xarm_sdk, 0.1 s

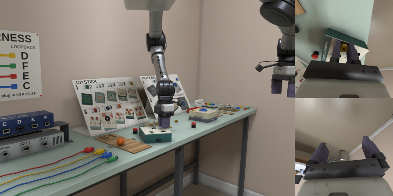R 537 87 247, 0 0 -100, 0 100 0, 94. L 92 289 64, 0 0 -100, 39 -92 0, 21. Base. Camera -45 -825 362, 5 99 -15, 100 -5 1
right.set_servo_cartesian([537.2, 86.8, 247.2, -179.9, 0.0, 179.9])
right.set_gripper_position(850)
left.set_servo_cartesian([91.7, 289.3, 64.2, 180.0, 0.1, 22.8])
left.set_gripper_position(188)
base.move(0.0, 0.0, 0.0)

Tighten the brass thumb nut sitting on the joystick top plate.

right.set_servo_cartesian([536.9, 87.0, 247.2, -180.0, 0.0, 179.9])
left.set_servo_cartesian([92.0, 289.2, 63.5, 180.0, 0.1, -6.3])
left.set_gripper_position(105)
base.move(-0.1, -0.1, 0.0)
